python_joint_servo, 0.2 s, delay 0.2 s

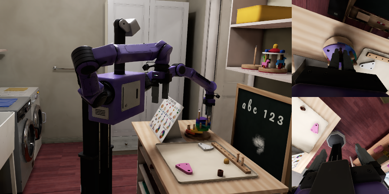R joints 151 47 61 114 -10 -114 95, 385 -176 1258, 0 0 -100, 0 -100 0, 94. L joints 128 55 -26 50 13 -73 -168, 378 743 974, -2 -1 -100, 73 -68 -1, 14. Torso joints 829. Base. Camera 865 -1234 1505, -45 87 -21, 88 47 3
right.servo_j([2.643, 0.828, 1.057, 1.987, -0.166, -1.997, 1.653])
right.gripper.move(0.094)
left.servo_j([2.230, 0.958, -0.452, 0.872, 0.222, -1.269, -2.925])
left.gripper.move(0.014)
torso.move(0.829)
base.move(0.000, 0.000, 0.000)

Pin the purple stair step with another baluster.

right.servo_j([2.640, 0.819, 1.059, 1.981, -0.165, -1.996, 1.653])
left.servo_j([2.144, 0.979, -0.390, 0.829, 0.232, -1.264, -2.933])
left.gripper.move(0.000)
